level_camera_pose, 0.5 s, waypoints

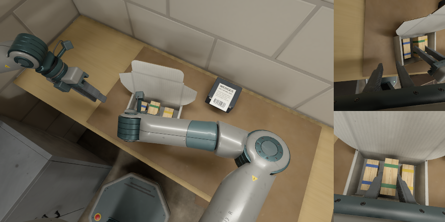R -72 686 248, 13 88 45, 96 0 -27, 40. L -275 601 286, 36 93 -9, 90 -37 -24, 40. Base. Camera 764, -1 93 36, 100 1 0
R482672312513588545596500473040 L431650321536593491590463476040 B500500500

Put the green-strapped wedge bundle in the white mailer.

R482680312512588545597500474054
